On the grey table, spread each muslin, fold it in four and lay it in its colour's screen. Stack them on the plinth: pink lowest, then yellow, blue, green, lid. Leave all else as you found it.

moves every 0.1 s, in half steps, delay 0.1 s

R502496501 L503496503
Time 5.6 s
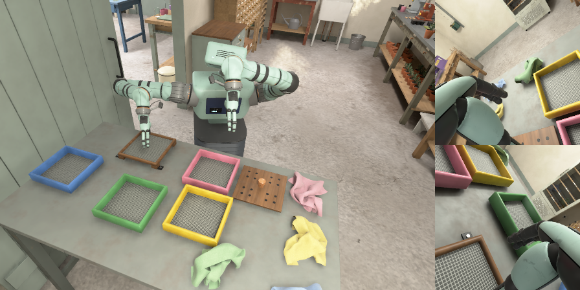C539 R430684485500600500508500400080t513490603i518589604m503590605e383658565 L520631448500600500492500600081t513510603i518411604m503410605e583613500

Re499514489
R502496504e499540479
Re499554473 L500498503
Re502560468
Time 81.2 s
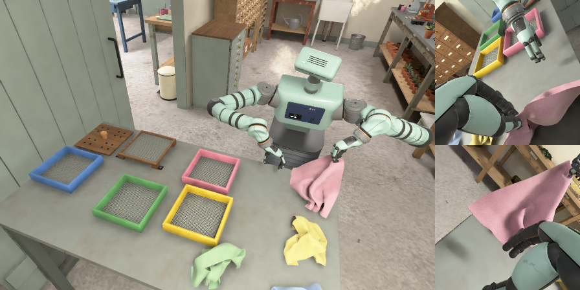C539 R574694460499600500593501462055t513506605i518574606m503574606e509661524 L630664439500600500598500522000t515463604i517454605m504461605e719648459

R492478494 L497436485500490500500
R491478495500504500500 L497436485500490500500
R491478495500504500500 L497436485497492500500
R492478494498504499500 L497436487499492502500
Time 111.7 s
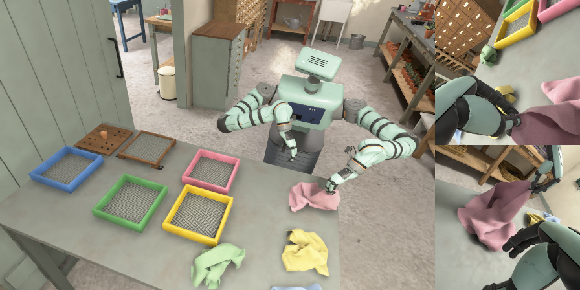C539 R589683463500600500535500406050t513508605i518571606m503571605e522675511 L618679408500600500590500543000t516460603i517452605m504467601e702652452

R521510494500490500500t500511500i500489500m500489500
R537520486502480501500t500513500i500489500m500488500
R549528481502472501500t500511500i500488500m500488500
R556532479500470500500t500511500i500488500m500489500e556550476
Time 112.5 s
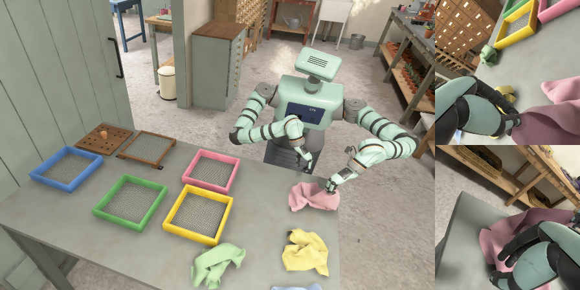C539 R609696454498600502568503426008t513530603i518549604m503552604e541689502 L618679408500600500590500543000t516460603i517452605m504467601e702652452

R552532478500474500500t501512495i500492497m501495498e554526487
R544530481500482500500t500498500i500501500m501500500e548522492
R533528485t501506498i500496499m500498499
R524526489t499492504i500505503m500502502
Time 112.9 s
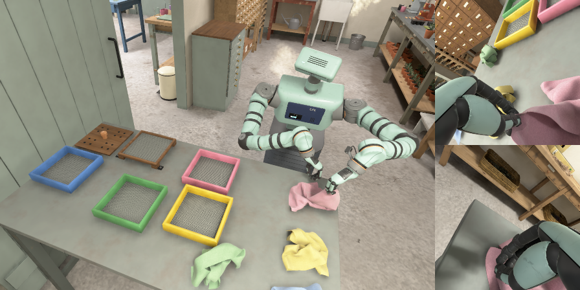C539 R618703450497600503577504436002t513534602i518547603m504550604e549693500 L618679408500600500590500543000t516460603i517452605m504467601e702652452

R520524491t500501500i500499500m500499500
R515518494t501511496i499493497m500496498
R506512499t500497501i500502501m500500501
R500508503m500502501
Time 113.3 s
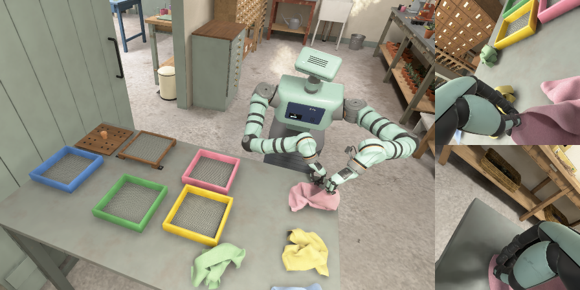C539 R623708448497600502577504436000t513536602i517545603m504548603e554696500 L618679408500600500590500543000t516460603i517452605m504467601e702652452

R499508502
R499506502i500503500
R500504503
hold
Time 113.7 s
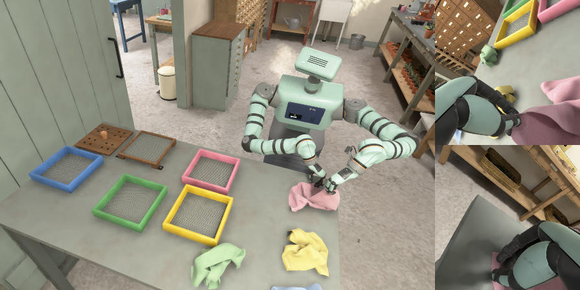C539 R623710447497600502577504436009t513528604i518550605m504551605e554697501 L618679408500600500590500543000t516460603i517452605m504467601e702652452

hold
R497498503
Ri501501501
Re478474492
Re455440482
Re451424481
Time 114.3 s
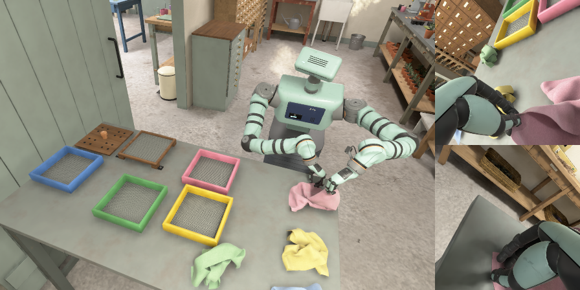C539 R623710448497600502577504436010t513528605i518550605m504551605e552695501 L618679408500600500590500543000t516460603i517452605m504467601e702652452

Re459420484
Ri500502500e469416488
Re479426491
hold
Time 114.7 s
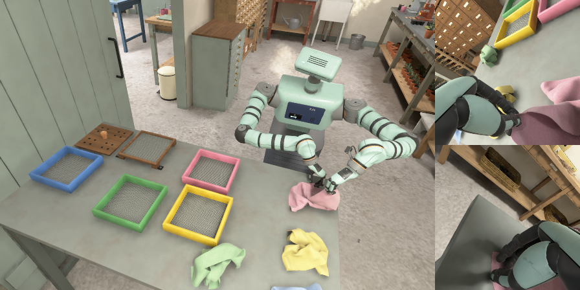C539 R623710448497600502577504436009t513528605i518550605m504551605e543677497 L618679408500600500590500543000t516460603i517452605m504467601e702652452

Ri500502501
hold
hold
hold
R497500507500494500500
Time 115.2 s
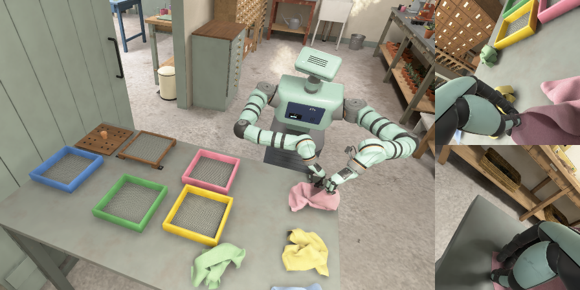C539 R622710448497600502577503436010t513528605i518550605m504551605e541672497 L618679408500600500590500543000t516460603i517452605m504467601e702652452

R491500514500490500500 L499498504
R485500521500486500500i499502500 L501500506
R481500526500482500500 L501500506
R481500526500480500500 L501500506
